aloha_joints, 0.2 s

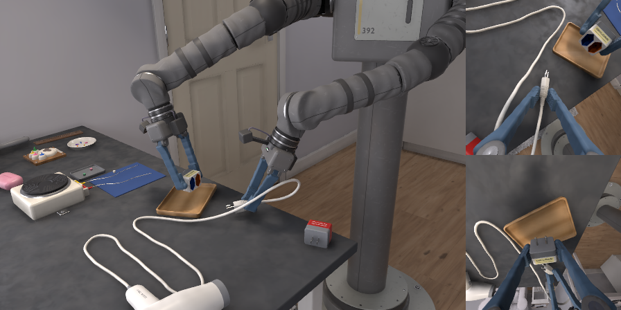R joints 90 -1 121 61 59 95 9, 616 -403 68, 5 36 -93, -99 14 -1, 48. L joints 70 -15 -88 36 -115 61 -27, 629 -231 38, 18 -42 -89, -87 -50 6, 15. Camera 1461 107 545, -84 -38 -39, -39 92 -5
[1.214, -0.269, -1.541, 0.621, -2.013, 1.060, -0.469, 0.12, 1.578, -0.023, 2.114, 1.064, 1.033, 1.659, 0.157, 0.39]

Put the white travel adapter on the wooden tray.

[1.198, -0.279, -1.546, 0.603, -2.024, 1.039, -0.439, 0.00, 1.577, -0.022, 2.114, 1.066, 1.035, 1.656, 0.154, 0.31]
